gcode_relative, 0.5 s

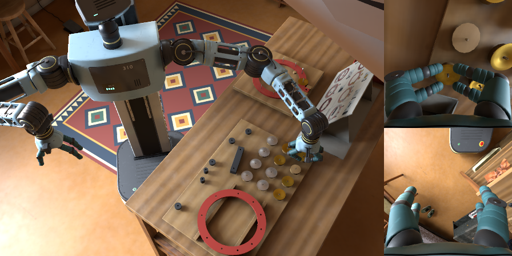R 356 -240 216, 0 0 -100, 0 100 0, 112, tips 19 -66 131, 19 66 131, -19 66 131, -19 -66 131. L 415 633 13, 0 0 -100, -39 -92 0, 14, tips 19 15 110, 19 -16 110, -19 -16 110, -19 16 109. Base. Camera 1079 186 1248, -58 3 -81, 15 99 -7

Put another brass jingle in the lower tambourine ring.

T2 G91 G1 X-13.8 Y-10.8 Z52.2 A-0.1 B0.2 C-1.3 S0.0
T2 M100 (thumb) 0.0 0.7 -0.9
T2 M100 (index) 0.0 1.3 -2.1
T2 M100 (middle) 0.0 1.5 -2.0
T2 M100 (ring) 0.0 0.0 -2.1
